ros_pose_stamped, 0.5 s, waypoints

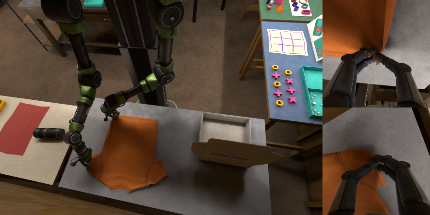R 614 -234 845, 28 -21 -94, -43 -90 7, 0, tips 0 -5 142, 12 6 144, -12 7 144. L 274 -163 826, 0 3 -100, 0 -100 -3, 0, tips 0 5 141, 12 -7 144, -12 -7 144. Base. Camera 742 346 1943, -45 -15 -88, -15 98 -9
right_pose: {position: {x: 0.6137, y: -0.2341, z: 0.8451}, orientation: {x: 0.960, y: -0.212, z: 0.164, w: 0.075}}
right_gripper: {position: 0.0000}
right_thumb: {thumb_x: 0.0000, thumb_y: -0.0053, thumb_z: 0.1418}
right_index: {index_x: 0.0115, index_y: 0.0056, index_z: 0.1442}
right_middle: {middle_x: -0.0115, middle_y: 0.0071, middle_z: 0.1442}
left_pose: {position: {x: 0.2744, y: -0.1627, z: 0.8263}, orientation: {x: -1.000, y: 0.002, z: 0.001, w: 0.013}}
left_gripper: {position: 0.0000}
left_thumb: {thumb_x: 0.0000, thumb_y: 0.0054, thumb_z: 0.1415}
left_index: {index_x: 0.0115, index_y: -0.0068, index_z: 0.1440}
left_middle: {middle_x: -0.0115, middle_y: -0.0074, middle_z: 0.1441}
base: {forward: 0.0000, left: 0.0000, turn_left: 0.000}

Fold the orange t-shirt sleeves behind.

right_pose: {position: {x: 0.6120, y: -0.1896, z: 0.8923}, orientation: {x: 0.971, y: -0.145, z: 0.171, w: 0.087}}
right_thumb: {thumb_x: 0.0000, thumb_y: -0.0006, thumb_z: 0.1400}
right_index: {index_x: 0.0115, index_y: 0.0014, index_z: 0.1427}
right_middle: {middle_x: -0.0115, middle_y: 0.0029, middle_z: 0.1428}
left_pose: {position: {x: 0.2736, y: -0.1468, z: 0.8467}, orientation: {x: -0.999, y: 0.002, z: 0.000, w: -0.038}}
left_thumb: {thumb_x: 0.0000, thumb_y: -0.0127, thumb_z: 0.1308}
left_index: {index_x: 0.0115, index_y: 0.0078, index_z: 0.1368}
left_middle: {middle_x: -0.0115, middle_y: 0.0082, middle_z: 0.1363}
base: {forward: 0.0001, left: 0.0000, turn_left: 0.000}
